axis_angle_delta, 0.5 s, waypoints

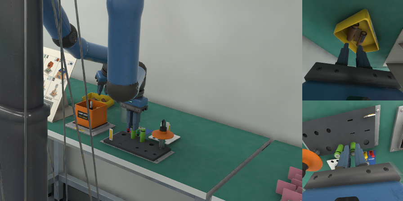R 385 -65 69, 0 0 -100, 3 100 0, 17. L 631 279 66, 25 43 -87, -87 50 0, 24. Base. Camera -966 -957 765, 80 49 -34, 54 -84 7

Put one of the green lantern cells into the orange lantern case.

right position: 0.0 0.0 0.0; gripper: 0.8
left position: -0.3 -0.5 2.0; rotation: 0.40 0.13 0.91 0.1
